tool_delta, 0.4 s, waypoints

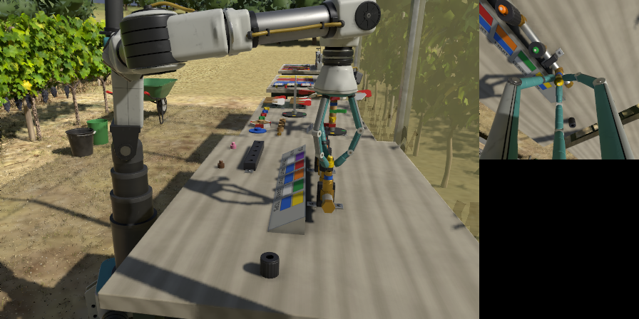R 194 261 775, 0 100 0, 24 0 -97, 16, tips 0 -15 199, 12 7 199, -12 7 199. Base. Camera 387, 0 31 95, 100 0 0

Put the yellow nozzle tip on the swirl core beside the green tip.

R500500513500500500485t500507498i493496497m508494497 B500500500
